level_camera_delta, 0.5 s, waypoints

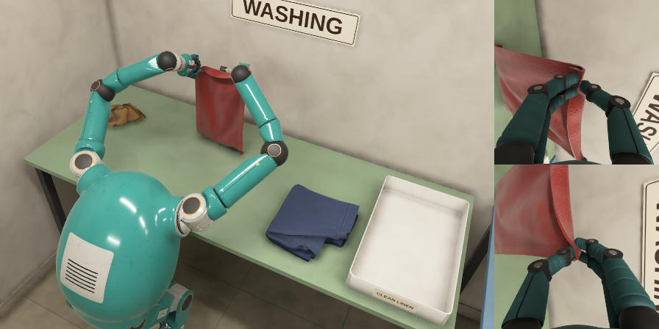R 10 879 1554, 1 48 88, 23 -85 46, 0, tips 0 -6 146, 12 4 148, -12 6 147. L -178 910 1652, 39 52 76, 24 -85 47, 1, tips 0 12 147, 12 -5 146, -12 -6 146. Base. Camera 1297, 2 66 75, 100 -3 0

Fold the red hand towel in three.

R472551441486500507501t500518491i500484492m500486494 L471549445486500508499t500482491i500511495m500513494 B500500500
